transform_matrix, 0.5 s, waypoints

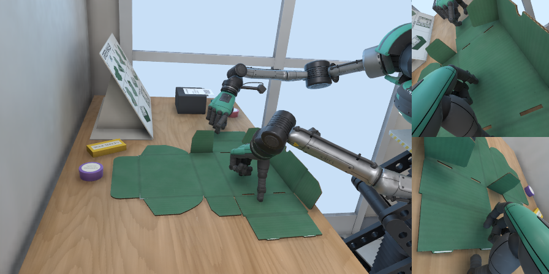R 622 -165 5, 15 4 -99, 29 95 8, 30, tips 16 15 107, 16 78 107, 6 44 74, -10 40 66, -21 39 60. L 553 164 13, 2 -1 -100, -31 95 -1, 73, tips 15 14 122, 15 -103 124, 6 -44 74, -10 -40 66, -21 -39 60. Base. Camera 687 891 454, -2 -91 -41, -100 -2 8
right matrix: -0.945 0.291 0.149 0.622 0.300 0.953 0.042 -0.165 -0.130 0.085 -0.988 0.005; gripper: 0.030; thumb: 0.016 0.015 0.107; index: 0.016 0.078 0.107; middle: 0.006 0.044 0.074; ring: -0.010 0.040 0.066; little: -0.021 0.039 0.060
left matrix: -0.949 -0.314 0.015 0.553 -0.315 0.949 -0.007 0.164 -0.012 -0.012 -1.000 0.013; gripper: 0.073; thumb: 0.015 0.014 0.122; index: 0.015 -0.103 0.124; middle: 0.006 -0.044 0.074; ring: -0.010 -0.040 0.066; little: -0.021 -0.039 0.060
base: 0.000 0.000 0.000

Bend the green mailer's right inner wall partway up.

right matrix: -0.945 0.292 0.146 0.622 0.300 0.953 0.041 -0.157 -0.127 0.083 -0.988 -0.007; thumb: 0.016 0.016 0.106; middle: 0.006 0.044 0.075
left matrix: -0.950 -0.311 0.001 0.552 -0.311 0.950 0.000 0.166 -0.001 -0.001 -1.000 -0.009; gripper: 0.058; thumb: 0.013 0.007 0.123; index: 0.018 -0.092 0.127; middle: 0.007 -0.043 0.074
base: 0.000 0.000 0.001
